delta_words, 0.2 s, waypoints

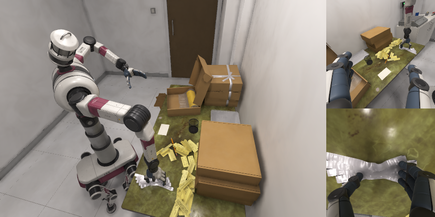R -143 1058 543, -1 100 0, 100 1 0, 84, tips 0 -52 145, 23 50 147, 0 50 147, -23 50 146. L -265 660 1161, 62 34 -71, -78 28 -55, 126, tips 0 76 145, 23 -74 147, 0 -74 147, -23 -74 147. Camera 1078, -6 64 77, 100 9 0

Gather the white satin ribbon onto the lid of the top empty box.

R down 4 away 1 tipaway 0 close 7t500505500i500496500m500495500r500495500 L right 0
